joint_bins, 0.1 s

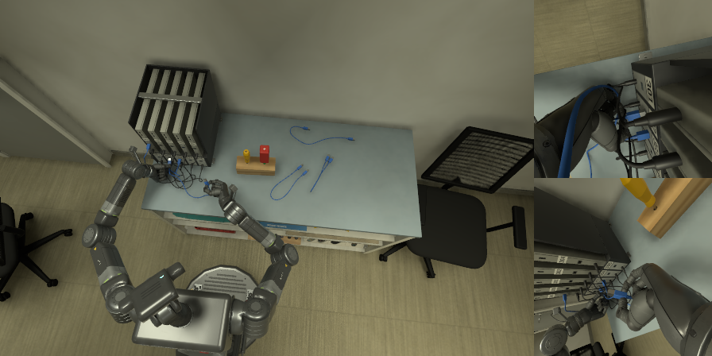R joints 52 19 -43 112 35 -65 135, 550 57 161, 24 96 -12, 74 -26 -62, 1, tips 16 35 106, 19 56 108, 6 45 63, -10 43 56, -22 42 51. L joints 70 44 -51 74 75 -77 136, 658 267 51, 47 -74 -48, 10 -50 86, 0, tips 17 -38 106, 20 -52 108, 6 -44 63, -10 -42 56, -22 -41 51. Torso joints 195. Base. Camera 154 -247 1354, 35 3 -93, 10 -100 1

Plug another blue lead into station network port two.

128 128 128 128 128 128 128 0 128 128 128 128 128 128 128 128 128 128 128 128 128 128 128 129 127 128 126 128 128 127 1 128 128 128 128 128 128 128 128 128 128 128 128 128 128 128 128 128 128 128
